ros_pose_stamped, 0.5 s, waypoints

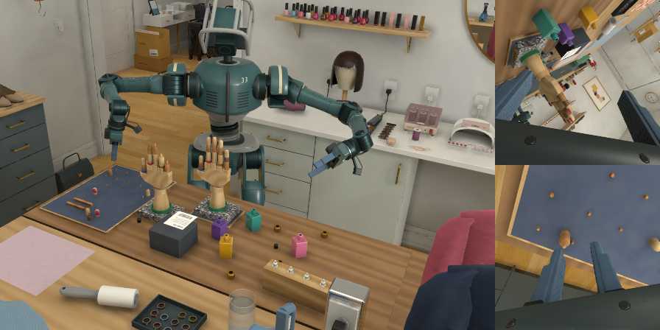R 239 -458 107, 4 -17 -99, 98 19 0, 30. L 545 304 212, 37 -85 -38, 72 0 70, 100. Base. Camera 2016 -13 960, -89 5 -45, 4 100 3
right_pose: {position: {x: 0.2386, y: -0.4584, z: 0.1074}, orientation: {x: 0.634, y: 0.769, z: -0.054, w: 0.067}}
right_gripper: {position: 0.0301}
left_pose: {position: {x: 0.5454, y: 0.3044, z: 0.2118}, orientation: {x: 0.703, y: 0.441, z: -0.086, w: 0.551}}
left_gripper: {position: 0.0998}
base: {forward: 0.0000, left: 0.0000, turn_left: 0.000}

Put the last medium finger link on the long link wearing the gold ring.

right_pose: {position: {x: 0.2201, y: -0.4751, z: 0.0800}, orientation: {x: 0.634, y: 0.768, z: -0.055, w: 0.068}}
left_pose: {position: {x: 0.5455, y: 0.3045, z: 0.2118}, orientation: {x: 0.703, y: 0.442, z: -0.086, w: 0.551}}
